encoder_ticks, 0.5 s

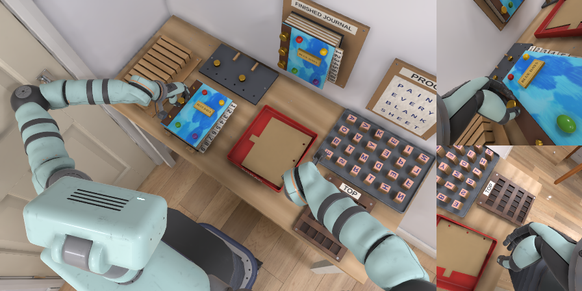R joints 133 74 -125 132 -88 59 -15, 393 -159 163, 29 64 -71, -28 -65 -71, 20, tips 13 23 104, 20 56 105, 5 56 105. L joints 56 82 -60 121 70 -62 69, 483 278 61, -2 1 -100, -98 20 2, 13, tips 15 -28 103, 20 -53 104, 2 -55 104. Torso joints 242. Base. Camera 163 -223 1029, 24 29 -92, 54 -83 -12
3566,2890,621,3552,1050,2724,1881,20,13,23,104,20,56,105,5,56,105,2682,2983,1369,3420,2847,1346,2836,13,15,-28,103,20,-53,104,2,-55,104,242,0,0,2048

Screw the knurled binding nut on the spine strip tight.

3565,2888,621,3549,1051,2724,1880,20,13,23,104,20,56,105,5,56,105,2682,2936,1412,3169,3515,1343,1684,0,12,-45,96,19,-44,102,5,-45,100,242,0,0,2048
